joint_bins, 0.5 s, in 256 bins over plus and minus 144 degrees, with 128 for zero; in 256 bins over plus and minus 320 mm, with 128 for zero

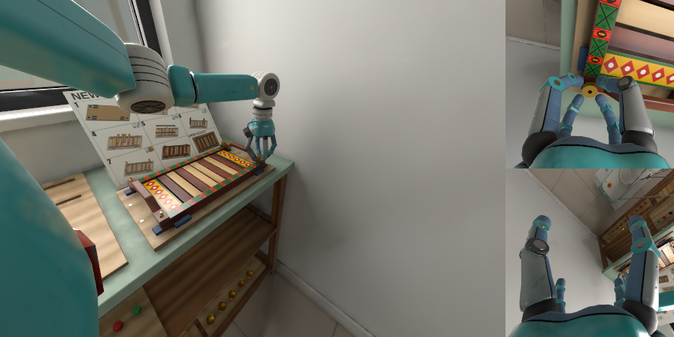R joints 93 30 -51 85 94 -113 -14, 444 -61 394, 0 0 -100, 0 100 0, 126, tips 0 -73 123, 72 0 123, 0 72 123, -72 0 123. L joints 47 42 -38 62 -121 89 165, 545 383 64, -1 0 -100, -84 54 1, 30, tips 0 21 123, 21 0 123, 0 -22 123, -22 0 123. Torso joints 535. Base. Head 42 32. Camera 143 60 331, 63 57 -53, 67 -74 0

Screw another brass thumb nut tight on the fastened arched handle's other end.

128 128 128 128 128 128 128 255 128 128 128 128 128 128 128 128 128 128 128 128 128 128 128 128 128 128 127 40 128 126 128 126 128 128 128 130 128 130 128 128 128 128 128 128 128 128
